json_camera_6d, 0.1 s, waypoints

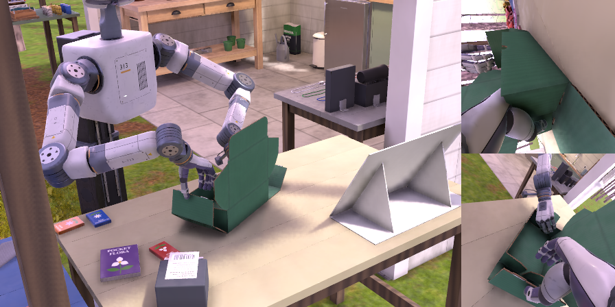R -106 106 1628, 4 92 39, 58 -34 74, 55, tips 15 12 124, 20 83 125, 3 83 125, -12 82 122, -27 85 109. L 71 119 1835, 71 69 -17, 53 -36 76, 0, tips 16 -36 124, 22 -49 125, 5 -50 124, -12 -49 121, -28 -49 109. Base. Camera 880, -5 -91 -40
{"right": {"position": [-0.106, 0.106, 1.628], "rotation": [-0.812, -0.198, 0.550, 0.583, -0.337, 0.739], "gripper": 0.055, "thumb": [0.015, 0.012, 0.124], "index": [0.020, 0.083, 0.125], "middle": [0.003, 0.083, 0.125], "ring": [-0.012, 0.082, 0.122], "little": [-0.027, 0.085, 0.109]}, "left": {"position": [0.071, 0.119, 1.835], "rotation": [-0.464, 0.629, 0.623, 0.534, -0.362, 0.764], "gripper": 0.000, "thumb": [0.016, -0.036, 0.124], "index": [0.022, -0.049, 0.125], "middle": [0.005, -0.050, 0.124], "ring": [-0.012, -0.049, 0.121], "little": [-0.028, -0.049, 0.109]}, "base": [0.000, 0.000, 0.000]}

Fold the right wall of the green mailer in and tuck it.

{"right": {"position": [-0.134, 0.124, 1.582], "rotation": [-0.787, -0.211, 0.580, 0.593, -0.519, 0.615], "gripper": 0.057, "thumb": [0.015, 0.011, 0.124], "index": [0.020, 0.083, 0.125], "middle": [0.004, 0.082, 0.125], "ring": [-0.012, 0.082, 0.122], "little": [-0.027, 0.084, 0.109]}, "left": {"position": [0.070, 0.122, 1.835], "rotation": [-0.462, 0.631, 0.624, 0.535, -0.363, 0.763], "gripper": 0.000, "thumb": [0.019, -0.050, 0.120], "index": [0.020, -0.041, 0.122], "middle": [0.004, -0.049, 0.123], "ring": [-0.012, -0.048, 0.120], "little": [-0.028, -0.049, 0.109]}, "base": [0.000, 0.000, 0.000]}
